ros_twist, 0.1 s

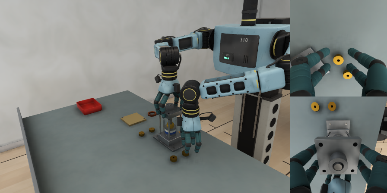R 521 -3 148, 0 0 -100, -100 1 0, 74, tips 19 -46 131, 19 44 132, -19 44 132, -19 -46 132. L 526 119 43, 0 0 -100, 51 86 0, 34, tips 18 25 131, 19 -25 131, -19 -25 131, -19 25 131. Base. Camera 1025 622 530, -49 -79 -37, -83 55 -6

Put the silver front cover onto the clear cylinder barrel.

right_twist: {linear: {x: 0.000, y: 0.000, z: -0.050}, angular: {x: 0.00, y: 0.00, z: 0.00}}
right_gripper: {position: 0.059}
right_thumb: {thumb_x: 0.000, thumb_y: 0.000, thumb_z: 0.000}
right_index: {index_x: 0.000, index_y: 0.000, index_z: 0.000}
right_middle: {middle_x: 0.000, middle_y: 0.000, middle_z: 0.000}
right_ring: {ring_x: 0.000, ring_y: 0.000, ring_z: 0.000}
left_twist: {linear: {x: 0.000, y: 0.000, z: 0.000}, angular: {x: 0.00, y: 0.00, z: 0.00}}
left_gripper: {position: 0.034}
left_thumb: {thumb_x: 0.000, thumb_y: 0.000, thumb_z: 0.000}
left_index: {index_x: 0.000, index_y: 0.000, index_z: 0.000}
left_middle: {middle_x: 0.000, middle_y: 0.000, middle_z: 0.000}
left_ring: {ring_x: 0.000, ring_y: 0.000, ring_z: 0.000}
cmd_vel: {linear: {x: 0.000, y: 0.000}, angular: {z: 0.00}}
